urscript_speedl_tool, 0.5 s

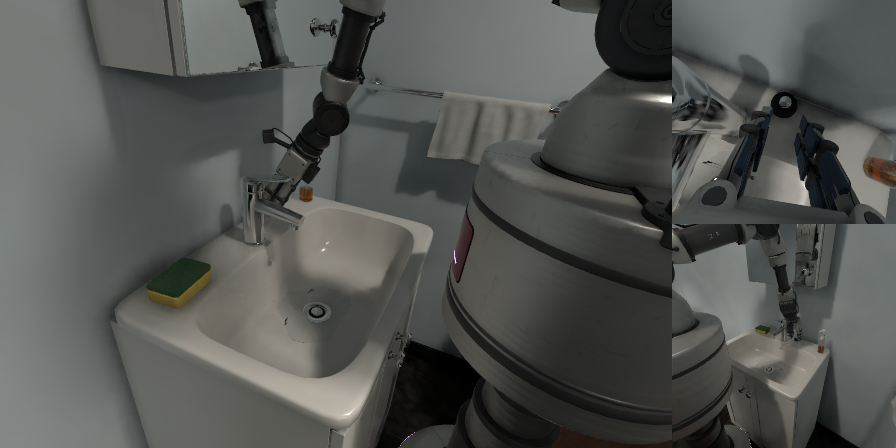R -125 356 752, -48 86 14, 28 0 96, 39. Camera 549, 3 47 88, 100 -7 0

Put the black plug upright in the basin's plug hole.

speedl(in_tool([0.025, -0.004, 0.064, 0.01, -0.07, -0.04]), a=5)
rq_move(172)
